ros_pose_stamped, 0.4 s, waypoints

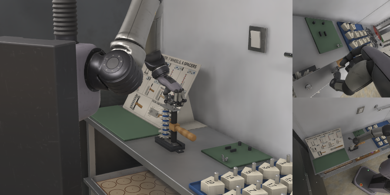R 448 -155 157, 1 3 -100, -19 -98 -3, 8, tips 14 25 90, 15 54 91, 6 36 62, -9 34 55. Base. Camera -939 -747 593, 86 44 -26, 45 -89 0
pose: {position: {x: 0.4480, y: -0.1553, z: 0.1570}, orientation: {x: -0.995, y: 0.097, z: -0.005, w: 0.015}}
gripper: {position: 0.0081}
thumb: {thumb_x: 0.0141, thumb_y: 0.0246, thumb_z: 0.0903}
index: {index_x: 0.0146, index_y: 0.0541, index_z: 0.0915}
middle: {middle_x: 0.0055, middle_y: 0.0364, middle_z: 0.0619}
ring: {ring_x: -0.0085, ring_y: 0.0338, ring_z: 0.0551}
base: {forward: 0.0000, left: 0.0000, turn_left: 0.000}

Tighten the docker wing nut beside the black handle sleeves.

pose: {position: {x: 0.4487, y: -0.1542, z: 0.1618}, orientation: {x: -0.970, y: 0.243, z: -0.006, w: 0.018}}
gripper: {position: 0.0065}
thumb: {thumb_x: 0.0151, thumb_y: 0.0260, thumb_z: 0.0899}
index: {index_x: 0.0140, index_y: 0.0538, index_z: 0.0910}
middle: {middle_x: 0.0055, middle_y: 0.0364, middle_z: 0.0620}
ring: {ring_x: -0.0086, ring_y: 0.0337, ring_z: 0.0544}
base: {forward: 0.0001, left: 0.0001, turn_left: 0.000}
